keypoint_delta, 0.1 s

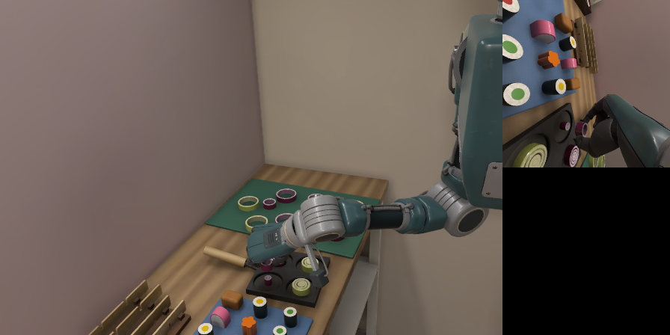R -21 596 744, -4 82 57, -100 -2 -5, 13, tips 15 27 125, 15 66 125, 6 43 72, -10 40 64, -21 39 58. Base. Camera 660, -4 43 90, 100 9 0

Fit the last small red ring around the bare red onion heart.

R500501495497500500506500501t500502500i500498500m500500500r500500500l499500501 B500500500
